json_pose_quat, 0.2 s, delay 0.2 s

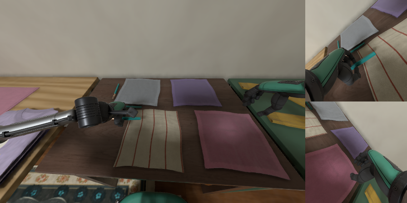R 444 -367 904, 0 -1 -100, 94 35 0, 35, tips 15 22 124, 21 72 125, 4 72 125, -12 73 122, -28 75 109. L 439 139 812, 2 0 -100, -100 -3 -2, 3, tips 18 -34 105, 18 -59 108, 6 -45 64, -10 -41 58, -22 -41 52. Base. Head 3 32. Camera 182 -19 1197, 70 6 -71, 5 -100 -3
{"right": {"position": [0.444, -0.367, 0.904], "rotation": [0.002, 0.571, 0.821, -0.002], "gripper": 0.035, "thumb": [0.015, 0.022, 0.124], "index": [0.021, 0.072, 0.125], "middle": [0.004, 0.072, 0.125], "ring": [-0.012, 0.073, 0.122], "little": [-0.028, 0.075, 0.109]}, "left": {"position": [0.439, 0.139, 0.812], "rotation": [0.005, -0.716, 0.698, -0.008], "gripper": 0.003, "thumb": [0.018, -0.034, 0.105], "index": [0.018, -0.059, 0.108], "middle": [0.006, -0.045, 0.064], "ring": [-0.010, -0.041, 0.058], "little": [-0.022, -0.041, 0.052]}, "base": [0.000, 0.000, 0.000], "head": [0.052, 0.557]}

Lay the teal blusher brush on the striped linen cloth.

{"right": {"gripper": 0.036, "index": [0.021, 0.073, 0.125], "little": [-0.027, 0.075, 0.109]}, "left": {"position": [0.403, 0.083, 0.810], "rotation": [0.002, -0.709, 0.705, -0.006], "gripper": 0.000, "thumb": [0.018, -0.035, 0.104], "index": [0.019, -0.056, 0.106], "ring": [-0.011, -0.041, 0.058], "little": [-0.021, -0.041, 0.052]}}
